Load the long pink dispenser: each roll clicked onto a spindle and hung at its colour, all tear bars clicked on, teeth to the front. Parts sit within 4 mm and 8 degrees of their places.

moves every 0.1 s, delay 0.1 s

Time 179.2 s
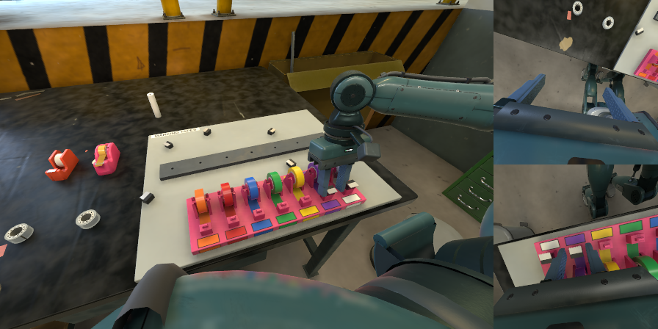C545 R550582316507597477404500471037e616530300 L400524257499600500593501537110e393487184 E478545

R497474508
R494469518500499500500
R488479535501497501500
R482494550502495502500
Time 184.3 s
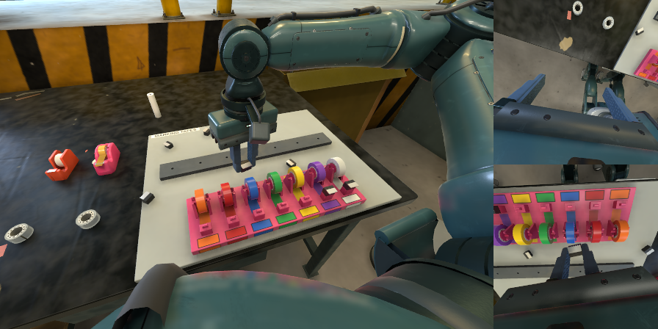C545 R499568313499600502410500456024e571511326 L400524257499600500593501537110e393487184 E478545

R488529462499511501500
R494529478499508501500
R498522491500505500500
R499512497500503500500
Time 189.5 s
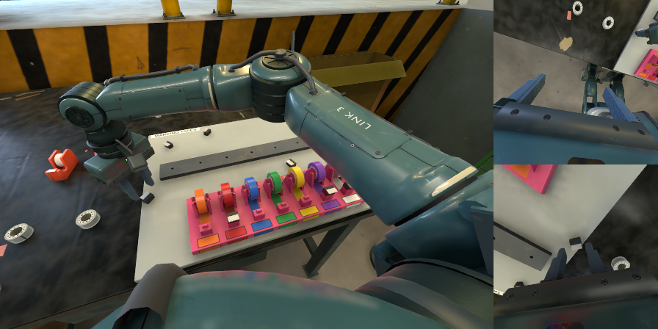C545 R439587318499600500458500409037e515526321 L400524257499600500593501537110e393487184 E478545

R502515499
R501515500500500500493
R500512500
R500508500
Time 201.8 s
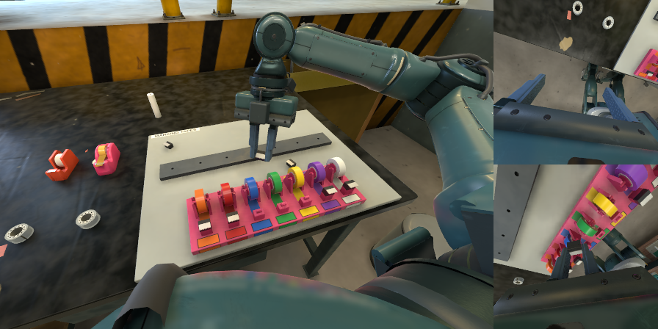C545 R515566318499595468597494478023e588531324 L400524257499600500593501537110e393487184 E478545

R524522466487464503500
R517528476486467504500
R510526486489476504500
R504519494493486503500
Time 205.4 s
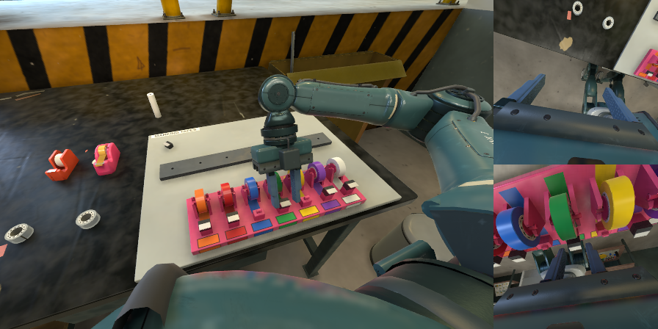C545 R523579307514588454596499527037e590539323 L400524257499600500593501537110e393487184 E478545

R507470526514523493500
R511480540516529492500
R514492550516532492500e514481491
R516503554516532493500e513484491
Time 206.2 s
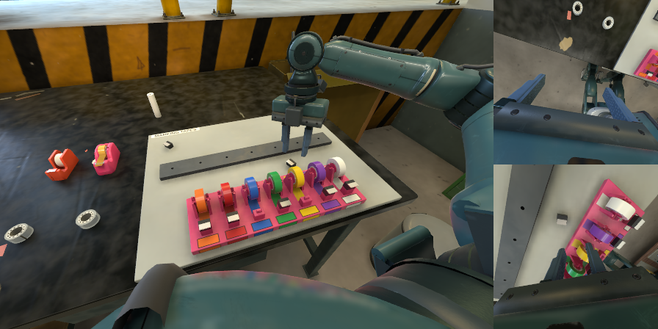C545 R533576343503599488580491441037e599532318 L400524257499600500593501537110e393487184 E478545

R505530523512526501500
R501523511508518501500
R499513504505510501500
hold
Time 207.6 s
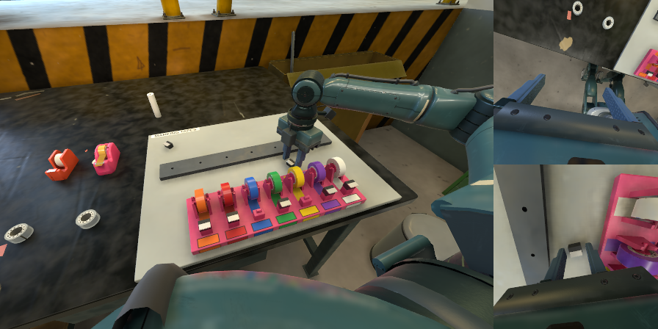C545 R534593350499600500557501418032e602537316 L400524257499600500593501537110e393487184 E478545

hold
hold
hold
R500500500500500500470
hold
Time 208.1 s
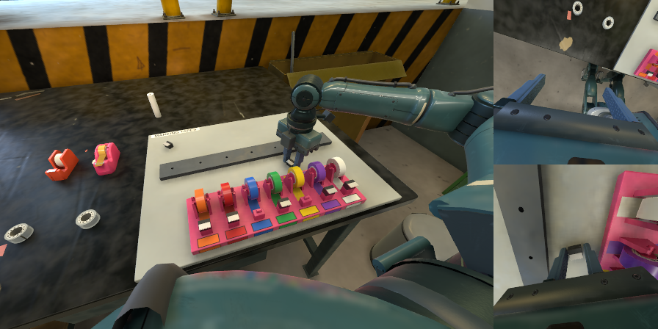C545 R534595350499600500557501418030e602538315 L400524257499600500593501537110e393487184 E478545

hold
hold
hold
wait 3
R500493500
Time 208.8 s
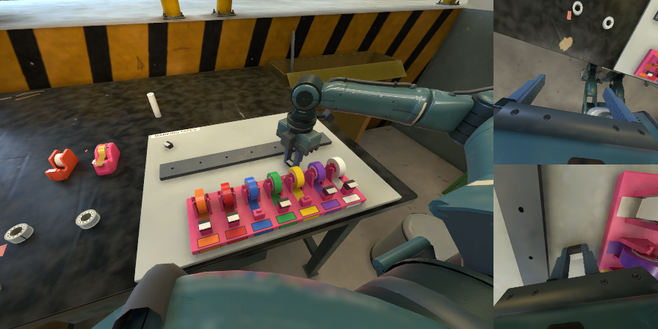C545 R535595350499600500557501418024e602538315 L400524257499600500593501537110e393487184 E478545

R499483500e500491501
R498467498500497500500
R496456494500491500500
R489455482500481500500
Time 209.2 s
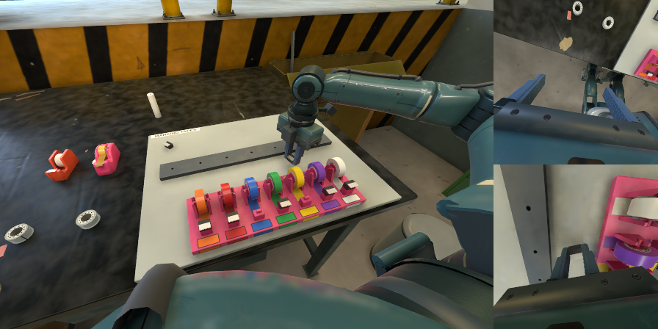C545 R534585349499600500560501420024e602534316 L400524257499600500593501537110e393487184 E478545

R481459469500473500500
R475467459500470500500
R473475454500470500500
R471484451499470500500e480488512
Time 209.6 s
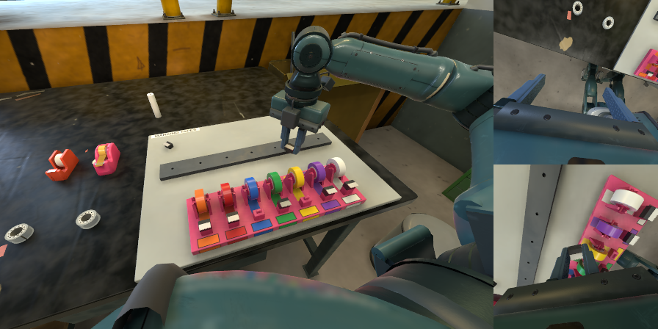C545 R526569335499600501585501448024e598529319 L400524257499600500593501537110e393487184 E478545

R471492449499470500500e477489513
R471502448499469500500e472493515
R473512451500469500500
R477523460499468500500
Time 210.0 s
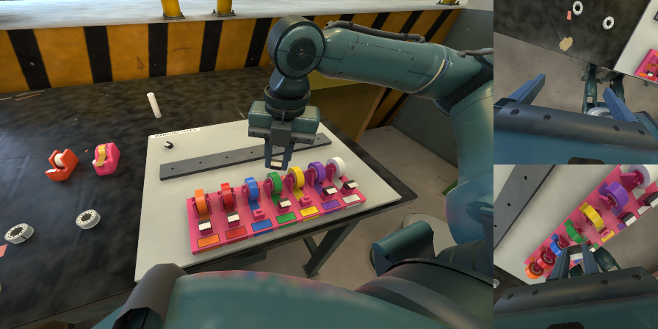C545 R514568314500600501599500490024e586526325 L400524257499600500593501537110e393487184 E478545

R484531471499471500500
R491529484499478501500
R497520493500487501500
R500510498500494500500
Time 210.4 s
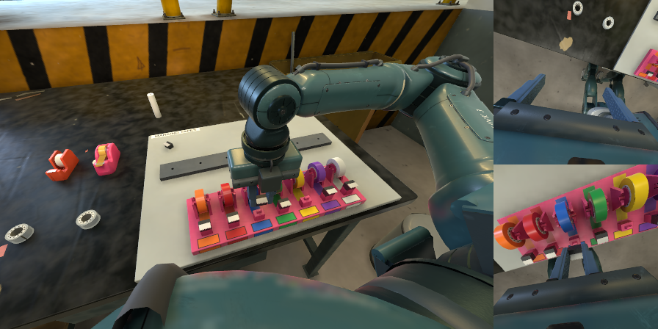C545 R509579303500600500596500527024e580531328 L400525257499600500593501537110e393487184 E478545

hold
hold
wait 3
R500500501
hold
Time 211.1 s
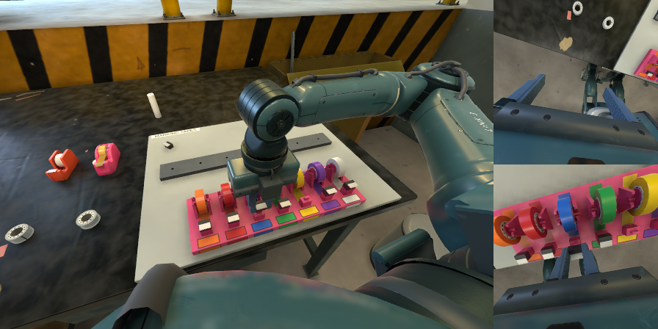C545 R509580303500600501596500530024e580532328 L400525257499600500593501537110e393487184 E478545

hold
hold
R500503500
R500507501500500501500
R500508501
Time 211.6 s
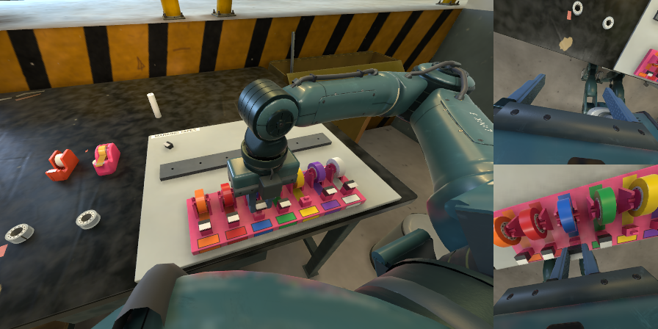C545 R509581303500600501596500530024e580533328 L400525257499600500593501537110e393487184 E478545

R500508500
R500508500
R500508500
R500508500
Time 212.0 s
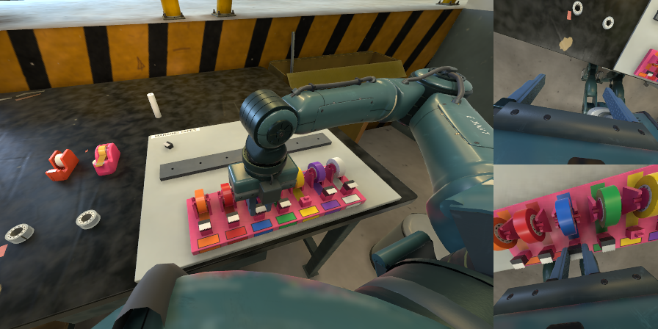C545 R509585304499600501596501530024e580535328 L400525257499600500593501537110e393487184 E478545

R500508500
R500508500
hold
R500506500
R500503500
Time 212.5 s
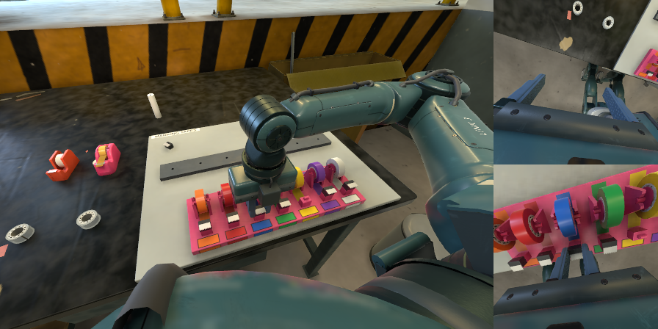C545 R509585304499600501596501530024e580535328 L400525257499600500593501537110e393488184 E478545

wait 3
R500501500
R500499500
hold
hold
R500499500500500500513
hold
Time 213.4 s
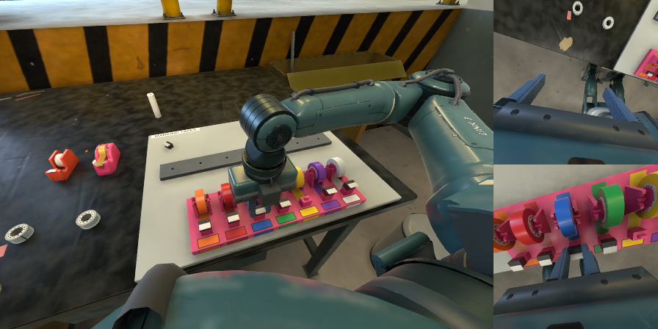C545 R509585304499600501596501530024e580535328 L400524257499600500593501537110e393487184 E478545

hold
hold
R500499500
R500492500
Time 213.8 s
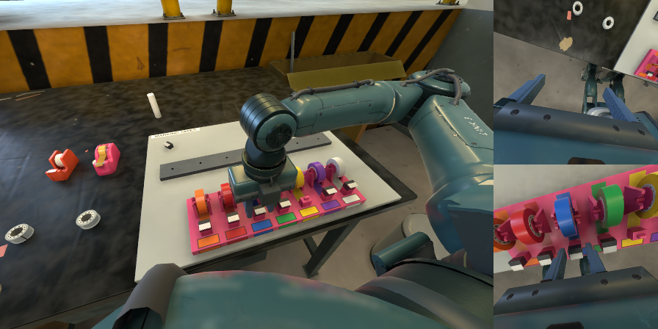C545 R509585304499600500596501530037e580535328 L400525257499600500593501537110e393487184 E478545

R500484501500501500500e499488499
R499471505500505500500e500481499
R498463512500511500500
R496468530500519500500
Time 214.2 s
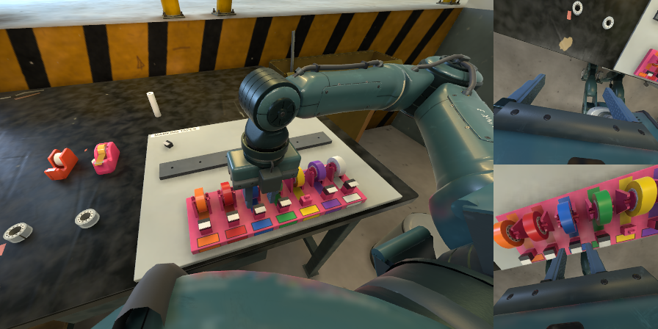C545 R508574306499600501598501522037e580528327 L400524257499600500593501537110e393487184 E478545

R495482546499525500500
R494493558499527500500
R494500560500524499500
R493506560501522499500e492500503
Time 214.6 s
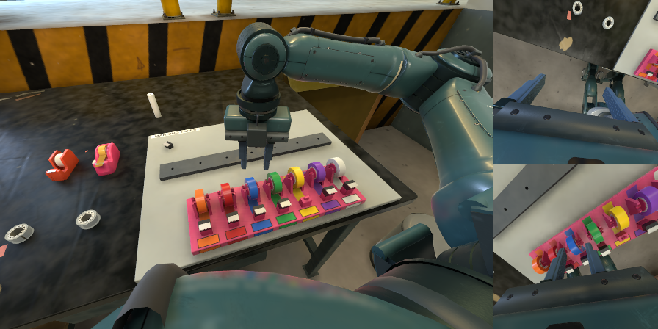C545 R506569327499600500599501487037e580527327 L400524257499600500593501537110e393487184 E478545

R493508561501521500500
R493510562501521500500
R493512561501520500500
R492514561501520500500
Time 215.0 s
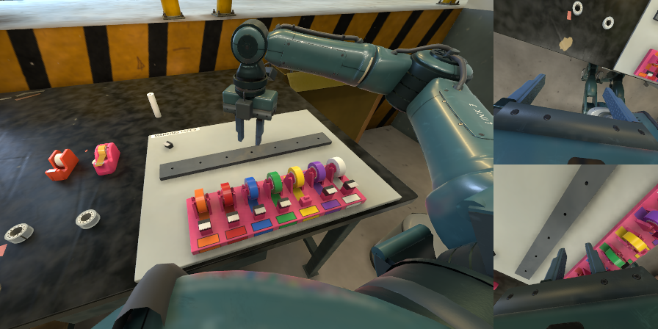C545 R503572353499600500591501458037e574528329 L400524257499600500593501537110e393487184 E478545

R492514559501520500500e470502507
R493515556501515500500
R494514551501509500500
R496513537501504500500
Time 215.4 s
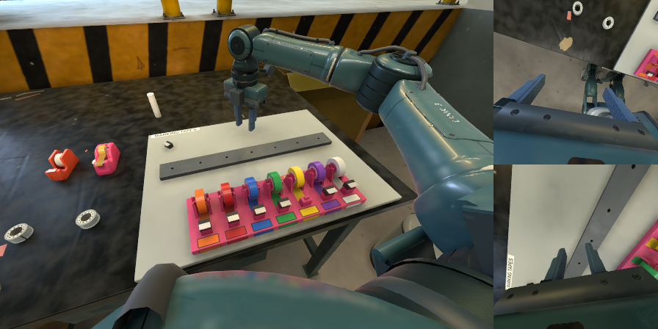C545 R500577376499600499579501439037e561530332 L400524257499600500593501537110e393487184 E478545

R497510523
R498506511
hold
hold
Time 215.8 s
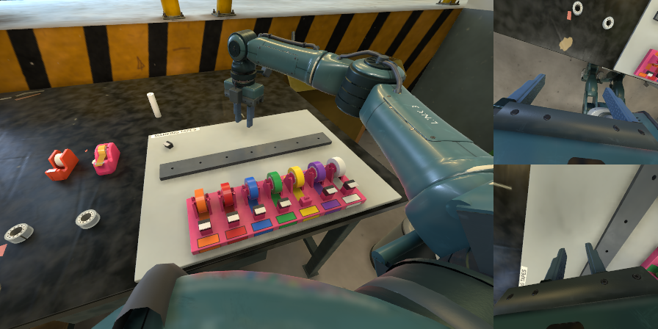C545 R499580382499600500578501438037e555531332 L400524257499600500593501537110e393487184 E478545

hold
hold
hold
B501503501
B502508503
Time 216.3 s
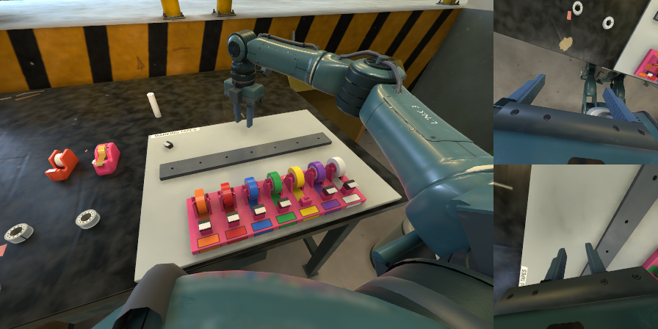C545 R499580382499600500578501438037e556531332 L400524257499600500593501537110e393487184 E478545

B503515505
B504521506
B506526508
B507530510
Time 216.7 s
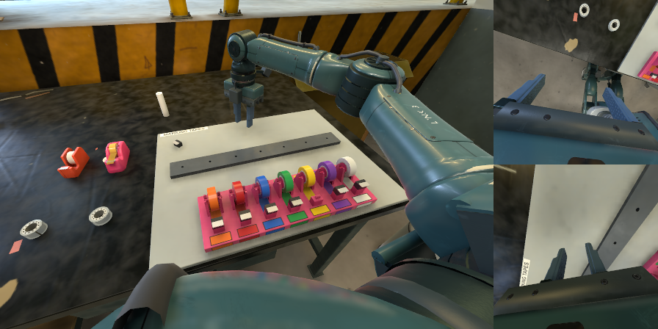C545 R499580382499600500578501438037e555531332 L400524257499600500593501537110e393487184 E478545

B508533511
B508535511
B508537512
B508537512
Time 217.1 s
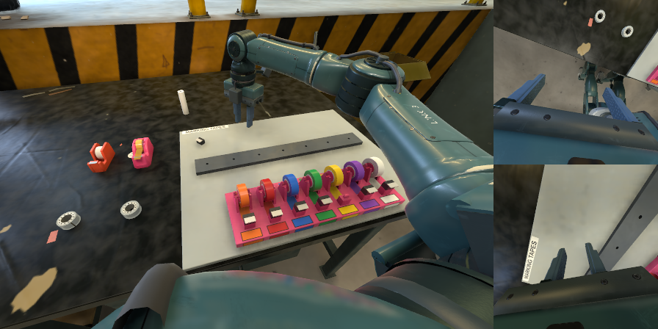C545 R499580382499600500578501438037e555531332 L400524257499600500593501537110e393487184 E478545

B508536512
B508534511
B507531510
B506527509
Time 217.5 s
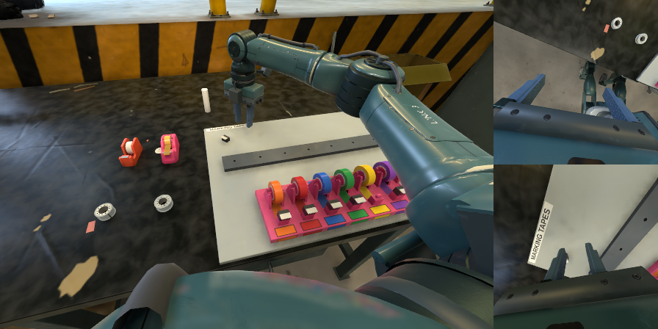C545 R499580382499600500578501438037e556531332 L400524257499600500593501537110e393487184 E478545

B505522508
B504516506
B503511503
hold
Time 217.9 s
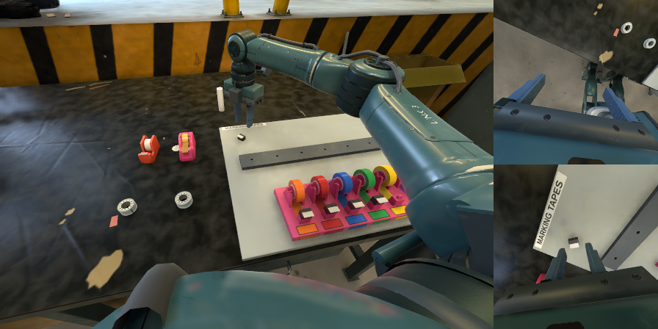C545 R499580382499600500578501438037e556531332 L400524257499600500593500537110e393487184 E478545

hold
hold
hold
hold
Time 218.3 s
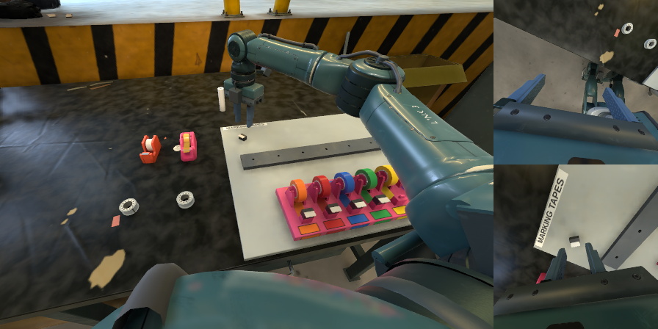C545 R499580382499600500578501438037e556531332 L400524257499600500593501537110e393487184 E478545

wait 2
R499506500
R499513499
R498518500
R498518501
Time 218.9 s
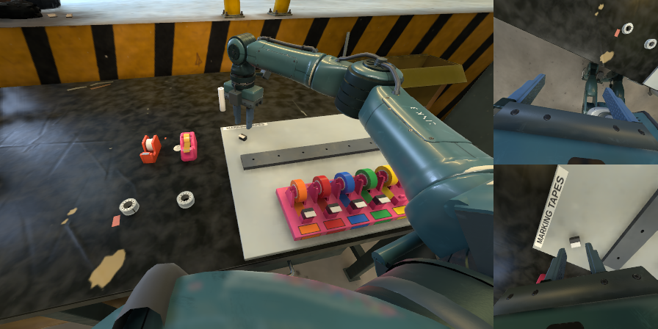C545 R498583382499600501578501438037e555533332 L400524257499600500593501537110e393487184 E478545

R498512500
R499505500
hold
hold
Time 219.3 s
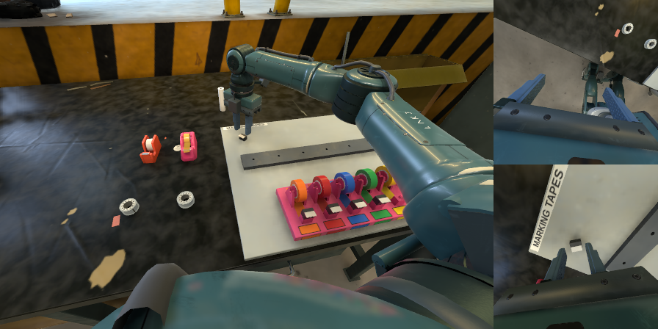C545 R498587382499600500578501438037e555535332 L400524257499600500593501537110e393487184 E478545

R500504499500501499500
R500509499500503499500
R500514499
R500515500500501500493
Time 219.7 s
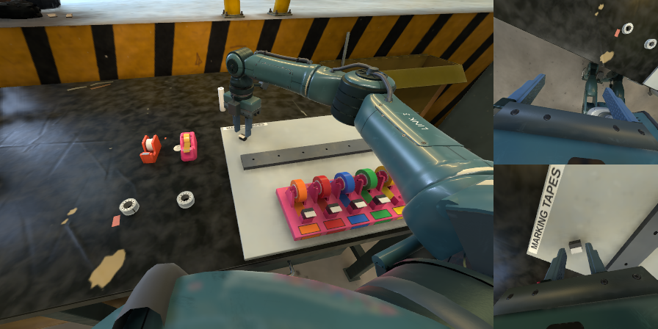C545 R498591382500600500577500436037e555537332 L400524257499600500593501537110e393487184 E478545

R500512500
R500508500
hold
hold
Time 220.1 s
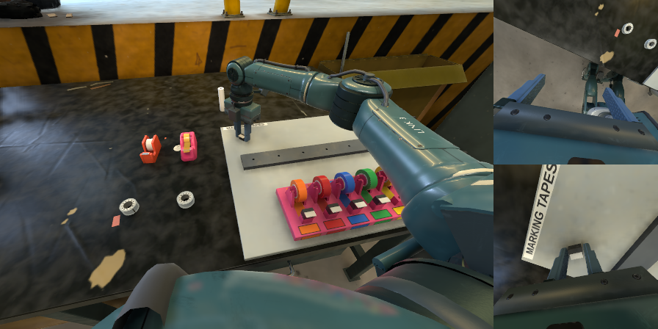C545 R498594382500600500577500436030e555538332 L400524257499600500593501537110e393487184 E478545

R500500500500500500470
hold
hold
hold
